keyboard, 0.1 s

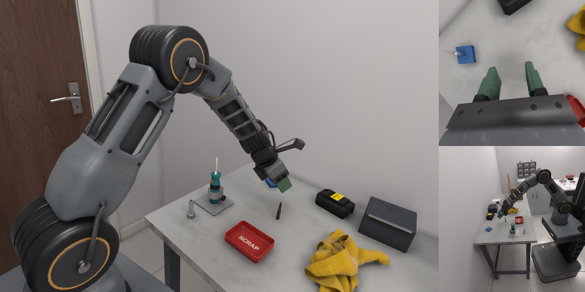R 215 390 640, 56 81 18, 29 0 -96, 45. Base. Camera 1317, 3 40 91, 100 -7 0

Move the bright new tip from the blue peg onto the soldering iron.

> d1 f1 w25 q2 l1
